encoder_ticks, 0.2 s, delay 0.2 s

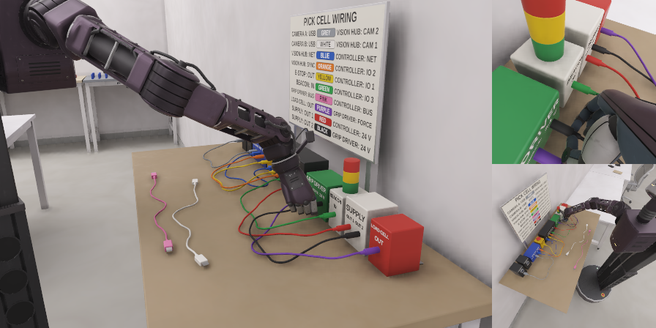R joints 28 64 -51 69 48 -56 140, 455 -517 31, 53 17 -83, -38 -83 -41, 0, tips 13 30 90, 15 47 92, 6 37 57, -8 34 51, -18 34 46. Torso joints 802. Base. Camera -223 -1081 417, 62 72 -30, 75 -66 -2
2371,2773,1471,2830,2592,1414,3641,0,13,30,90,15,47,92,6,37,57,-8,34,51,-18,34,46,802,0,0,2048

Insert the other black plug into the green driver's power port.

2380,2766,1471,2818,2592,1415,3631,0,15,31,90,16,43,90,6,37,58,-8,35,51,-18,34,47,802,0,0,2048
